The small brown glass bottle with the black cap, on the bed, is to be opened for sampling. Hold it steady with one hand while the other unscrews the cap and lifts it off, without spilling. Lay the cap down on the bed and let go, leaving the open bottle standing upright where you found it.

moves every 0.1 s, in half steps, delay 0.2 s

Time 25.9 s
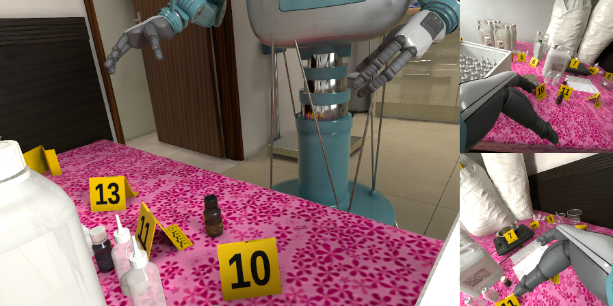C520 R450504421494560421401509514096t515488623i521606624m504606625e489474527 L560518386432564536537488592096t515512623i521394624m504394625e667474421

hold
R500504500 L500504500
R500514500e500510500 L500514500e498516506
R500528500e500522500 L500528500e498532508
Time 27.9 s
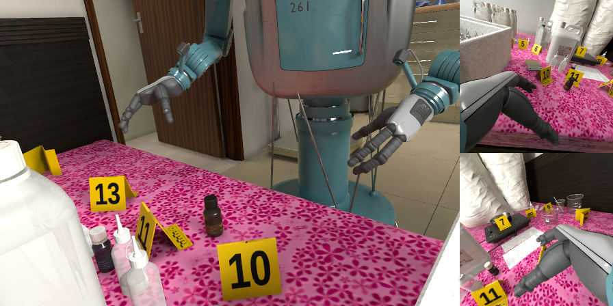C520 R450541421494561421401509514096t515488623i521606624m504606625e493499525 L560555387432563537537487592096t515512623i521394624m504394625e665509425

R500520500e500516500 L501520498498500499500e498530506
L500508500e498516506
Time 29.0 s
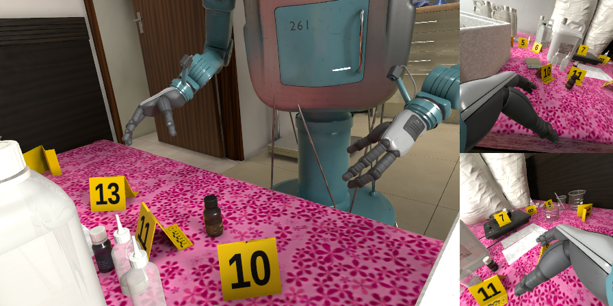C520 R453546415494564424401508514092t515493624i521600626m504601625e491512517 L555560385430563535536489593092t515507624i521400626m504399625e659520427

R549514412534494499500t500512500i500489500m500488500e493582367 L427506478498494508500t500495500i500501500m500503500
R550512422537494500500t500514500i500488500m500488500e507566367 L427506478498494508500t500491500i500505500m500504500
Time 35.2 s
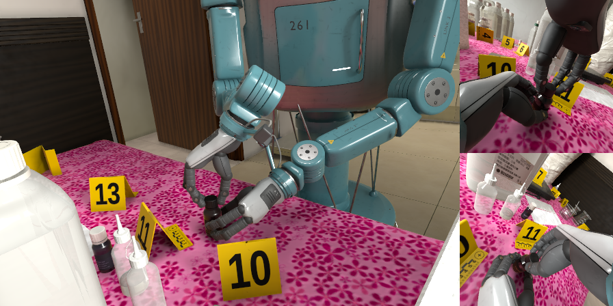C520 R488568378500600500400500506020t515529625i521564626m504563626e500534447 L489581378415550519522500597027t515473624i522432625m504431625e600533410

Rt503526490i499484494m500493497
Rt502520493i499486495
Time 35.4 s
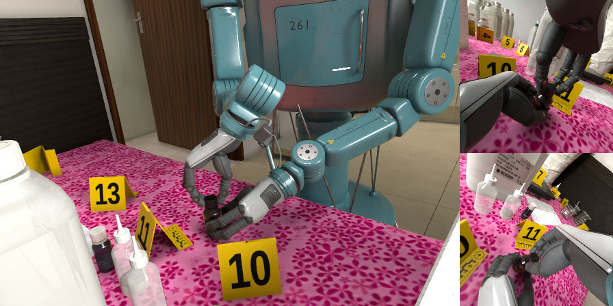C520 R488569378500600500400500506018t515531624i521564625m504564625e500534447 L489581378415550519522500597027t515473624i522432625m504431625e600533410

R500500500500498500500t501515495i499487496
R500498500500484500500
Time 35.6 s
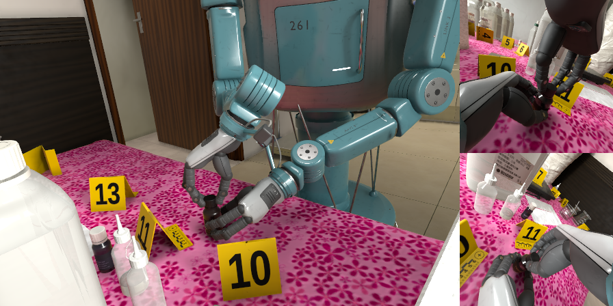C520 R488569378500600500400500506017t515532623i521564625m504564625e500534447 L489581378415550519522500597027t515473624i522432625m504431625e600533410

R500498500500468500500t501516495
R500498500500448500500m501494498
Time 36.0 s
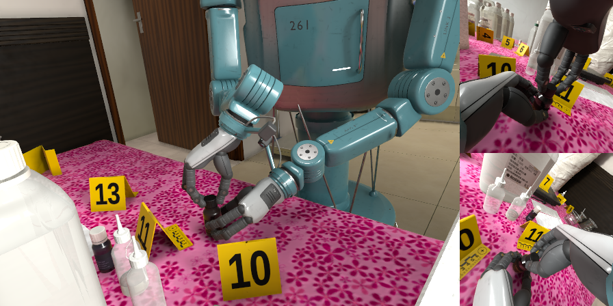C520 R488568378500600500401500484017t517531624i521563625m504563624e496534452 L489581377415550519522500598026t516474624i522432625m504432625e600533410

R500498500500396500500t498523491i499484494
R500498500500392500500t496525490i500482493m500494498
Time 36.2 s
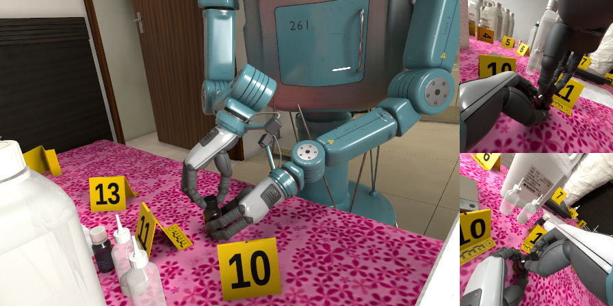C520 R488569377500600500411500454016t519531624i521564625m504561624e487534458 L489581377415550519522500598026t517474624i522432625m504433625e600533410

R500498500501390498500e376452543
R500500500501390498500m501493497
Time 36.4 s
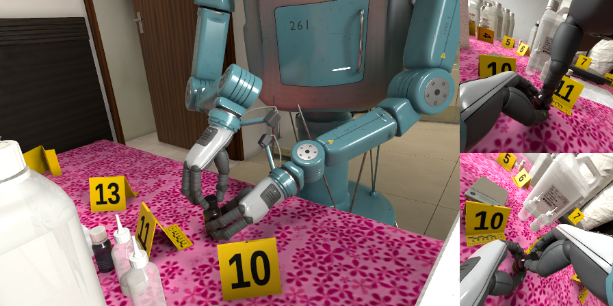C520 R488568378499600500436500423016t518531624i521564625m504562625e476531464 L489581378415550519522500598026t517474624i522432625m504432625e600533410

R500500500501390498500i498484494m501491496 Lt500473491
R500498500501390498500
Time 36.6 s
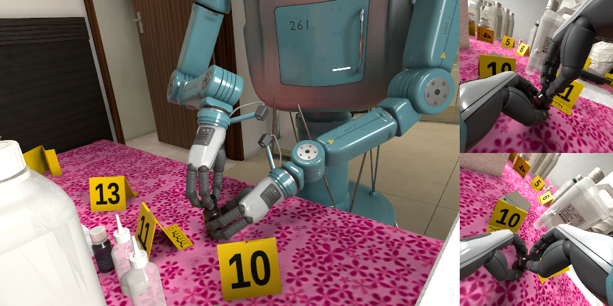C520 R488568378499600501472500404016t514532623i522562625m504564625e462525467 L489581378415550519522500598026t517474624i522432625m504432625e600533410

R498500499501390498500
R498500499499394498500t504524491m501490496e421416449
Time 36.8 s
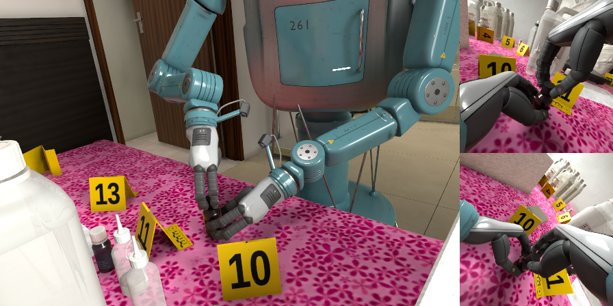C520 R488568378499600501522501402016t513532623i521562624m504564625e451517466 L489581378415550519522500597026t516474624i522432625m504432625e600533410

R497498497499396498500e434416430
R495500496501400498500e456428419
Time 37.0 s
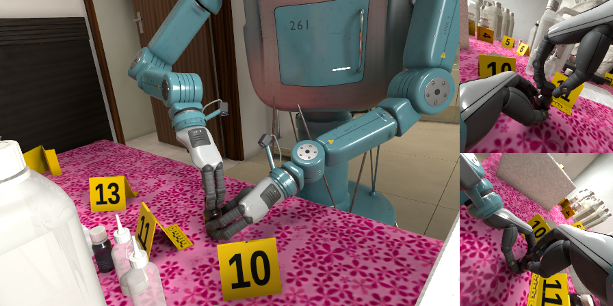C520 R488568378499600500549501413016t513532623i521562624m504564625e443508461 L489581378415550519522500597026t516474624i522432625m504432625e600533410

R493500496501404498500
R497498497501402498500
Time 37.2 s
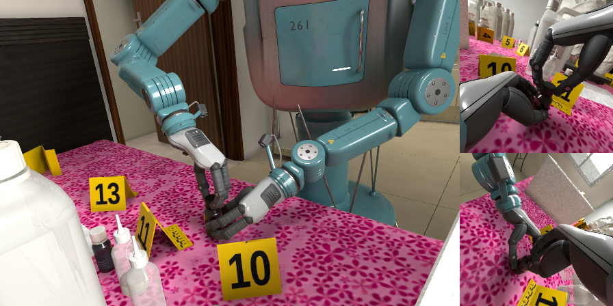C520 R488568378499600500577501437016t513531624i521562624m504564625e437500453 L489581378415550519522500597026t516474624i522432625m504432625e600533410

R501498496501396498500 Lt500474491m501509496
R502498494502390499500
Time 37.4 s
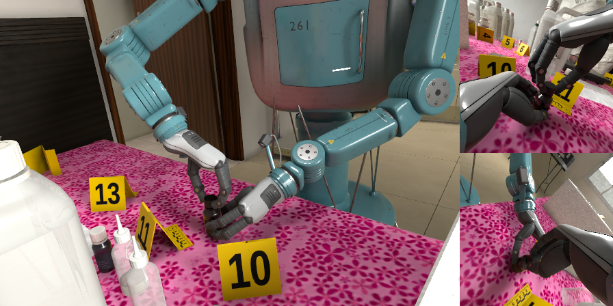C520 R487568379499600500594501467016t514531624i521562624m504564625e438499446 L489581378415550519522500597026t516474624i522432625m504432625e600533409

R501498496502388501500
R501498496500388500500t504525490e551490404
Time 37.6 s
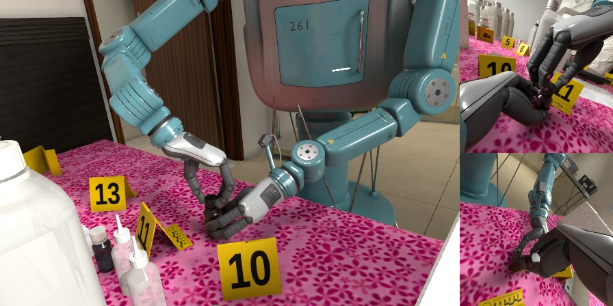C520 R487568378500600500599500516016t514531624i521562625m504564625e442500437 L489581378415550519522500598026t516474624i522432625m504432625e600533409

R501498496500390500500
R501498496501390502500e555480413
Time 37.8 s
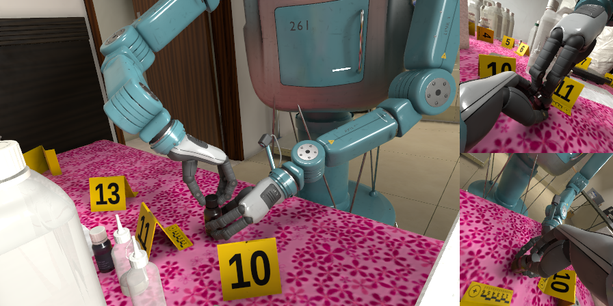C520 R487568378500600499589500545016t514532624i521562625m504564625e447499428 L489581378415550519522500597026t516474624i522432625m504432625e600533410

R501498498501390502500
R501496496501390502500
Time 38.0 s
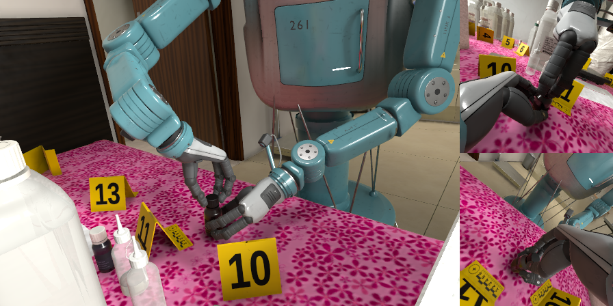C520 R487568378500600499565500576016t515532624i521562625m504564625e452497419 L489581378415549519522500597027t515474624i522432625m504432625e600533410

R501494496501388502500e543482449
R501494496499388502500e533470455
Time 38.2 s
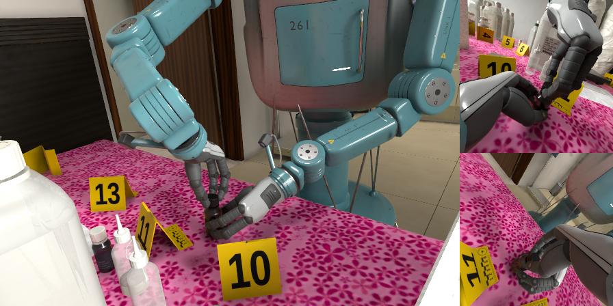C520 R487568378501600499530500595016t515532624i521562625m504564625e457496413 L489581378415549519522500597027t515474624i522432625m505432625e600533410

R501494496499390502500e523460461
R501492496499402502500e516456465
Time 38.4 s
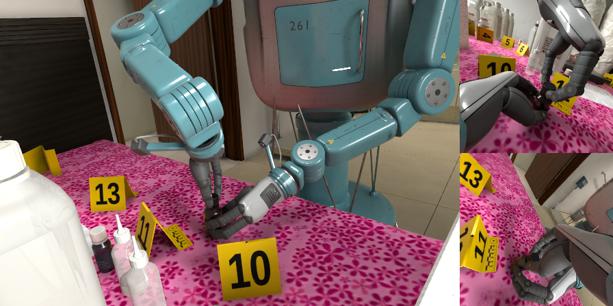C520 R487568378501600500490501599016t515532624i521562625m504564625e460493409 L489581378415549519522500597027t514474624i522432625m505431625e600533410

R501494498501422502500e509466475
R501496498502452501500
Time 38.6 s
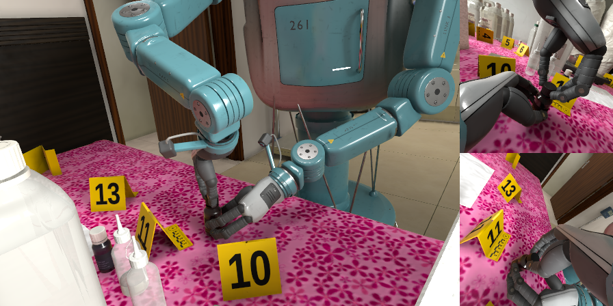C520 R487567378500600500454501589016t515532624i521562625m504564625e462489405 L489581378415549519522500597027t515474624i522432625m505431625e600533410

R501496498500480500500
hold
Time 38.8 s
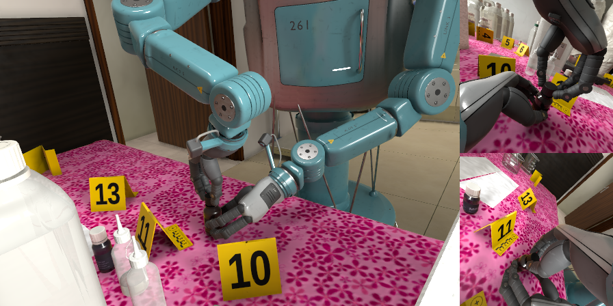C520 R487567378500600500438500578016t515532624i521562625m504564625e463487404 L489581378415549519522500597027t515474624i522432625m505431625e600533410

hold
R500500500500500500500
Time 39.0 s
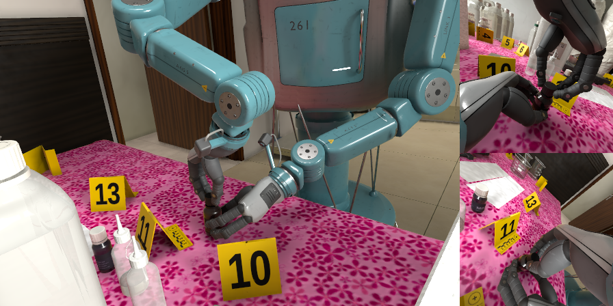C520 R487567378500600500436500577016t515532624i521562625m504564625e463487404 L489581378415549519522500597027t515474624i522432625m505431625e600533410

hold
hold
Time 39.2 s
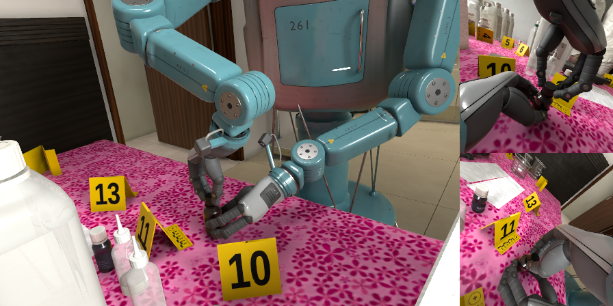C520 R487567378500600500436500577016t515532624i521562625m504564625e463487404 L489581378415549519522500597027t515474624i522432625m505431625e600533410

hold
R500500500
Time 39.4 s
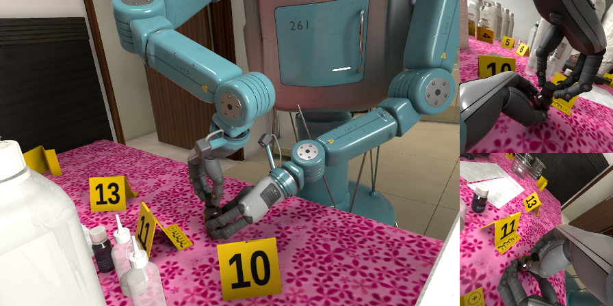C520 R487568378500600500436500577016t515532624i521562625m504564625e463487404 L489581378415549519522500597027t515474624i522432625m505431625e600533410

Lt503474491
hold
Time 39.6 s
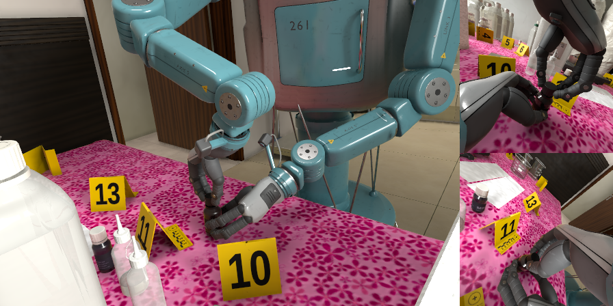C520 R487568378500600500436500577016t515532624i521562625m504564625e463487404 L489581378415549519522500597027t515474624i522432625m505431625e600533410

hold
Rt503522492i499486495
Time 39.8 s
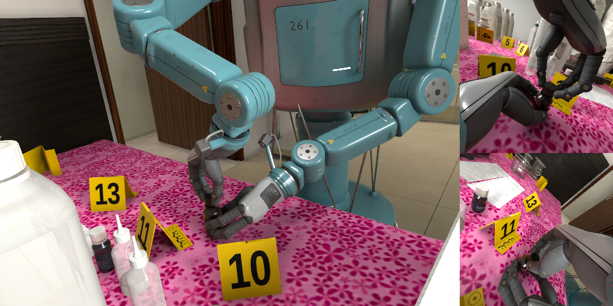C520 R487568378500600500436500577016t515532624i521562625m504564625e463487404 L489581378415550519522500597027t515474624i522432625m505431625e600533410

R500498500t501510497i500493498m500496498
R501496498t500499500i500501500m500501500
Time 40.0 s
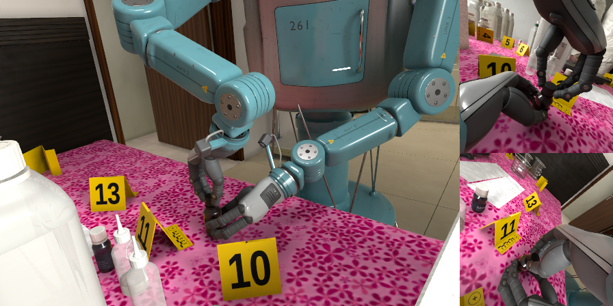C520 R487568378500600500436500577016t515532624i521562625m504564625e463487404 L489581378415550519522500597027t515474624i522432625m505431625e600533410

hold
Rt500499500i499501500m500502500
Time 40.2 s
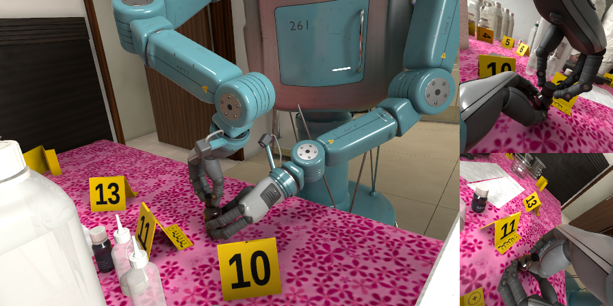C520 R487568378500600500436500577018t515530624i522563625m504564625e463487404 L489581378415550519522500597027t515474624i522432625m505431625e600533410

R502498501t500499500i500501500m500502500
Rt500497500i500503500m500504500
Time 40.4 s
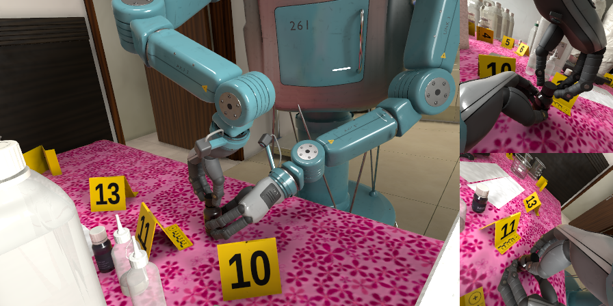C520 R487567378500600500436500577021t515529624i521565625m504566625e463487404 L489581378415550519522500597027t515474624i522432625m505432625e600533410

R500498500t500492500i500508500m500506500
Rt500493500i500509500
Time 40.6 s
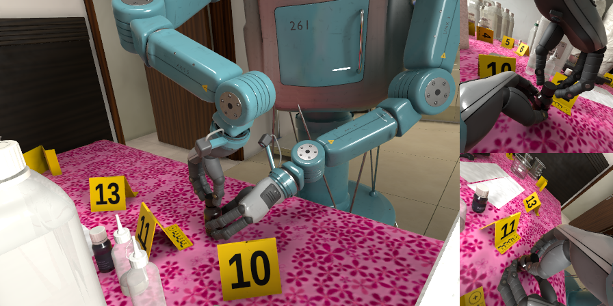C520 R488567378500600500436500577023t515528624i521566625m504567625e463487404 L489581378415550519522500597027t515474624i522432625m505431625e600533410

Ri500505500
Ri500501500
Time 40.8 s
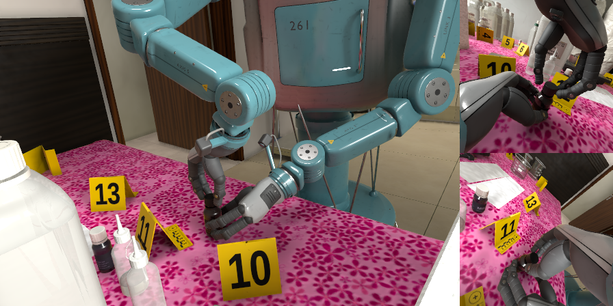C520 R487567378500600500436500577034t515523624i521572625m504571625e463487404 L489581378415550519522500597027t515474624i522432625m505432625e600533410

Ri500498500
hold
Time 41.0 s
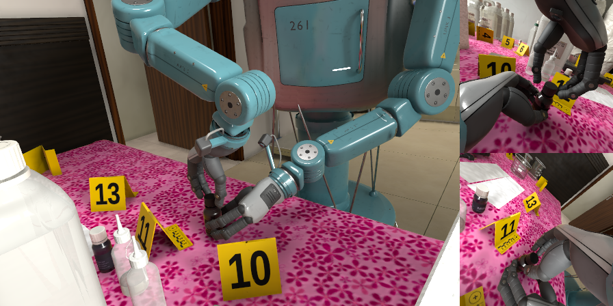C520 R487567378500600500436500577036t515522624i521574625m504572625e463487404 L489581378415550519522500597027t515474624i522432625m505432625e600533410

R500498500
R500496500e499490496
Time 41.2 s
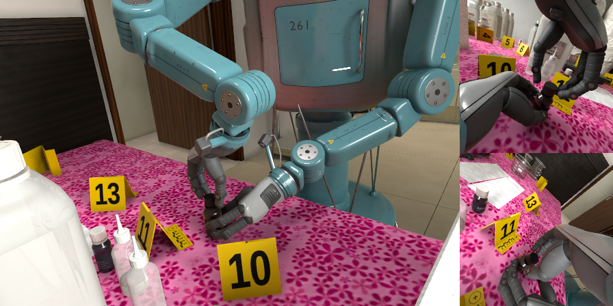C520 R487567378500600500436500577036t515522624i521572625m504572625e463487404 L489581378415550519522500597027t515474624i522432625m505432625e600533410

R500488500e498480493
R500482500e496476493
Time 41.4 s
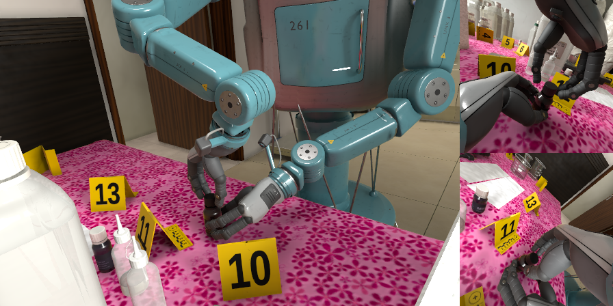C520 R487567378500600500436500577036t515522624i521572625m504572625e463486403 L489581378415550519522500597027t515474624i522432625m505432625e600533410

R500484500500514500500e496486499
R500492500500532500500e495500503 Lt504473491
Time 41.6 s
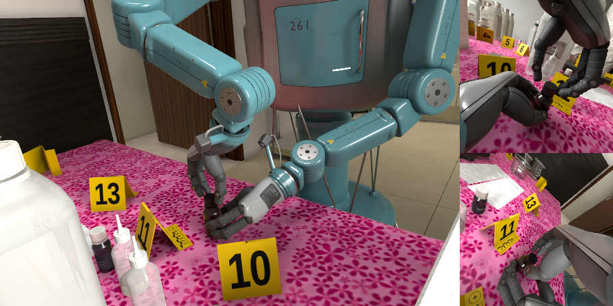C520 R487565378500600500436500577036t515522624i521572625m504572625e462483403 L489581378415550519522500597027t515474624i522432625m505432625e600533410

R499498502500560500500e494510509
R500498500500588500500
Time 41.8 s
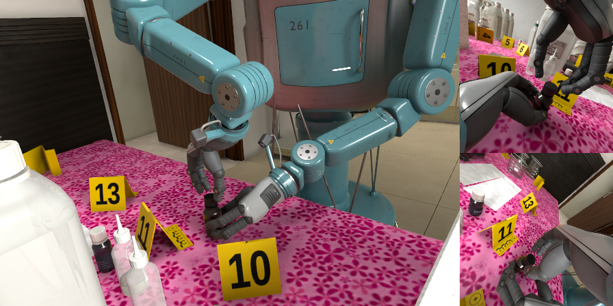C520 R487564378500600500445500583036t515522624i521572625m504572625e462483403 L489581378415550519522500597027t515474624i522432625m505432625e600533410

R500498500500606500500
R500500500500610500500
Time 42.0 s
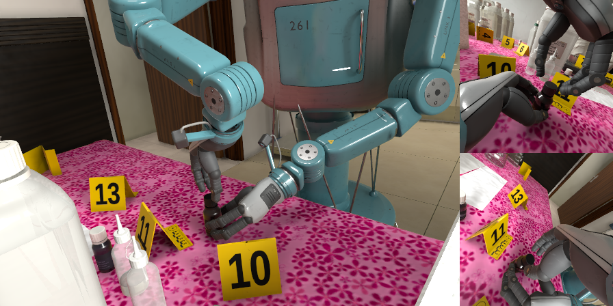C520 R488563378500600500482500598036t515522624i521572625m504572625e461485404 L489581378415550519522500597027t516474624i522432625m505432625e600533410

R498500499500610500500
R500498500498610499500
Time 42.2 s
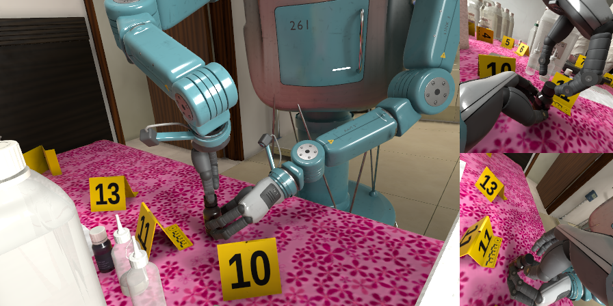C520 R488563378500600500513500599036t515522624i521572625m504572625e457487408 L489581378415550519522500597027t516474624i522432625m505432625e600533410

R499500502498610499500e442508561
R499500502501608498500
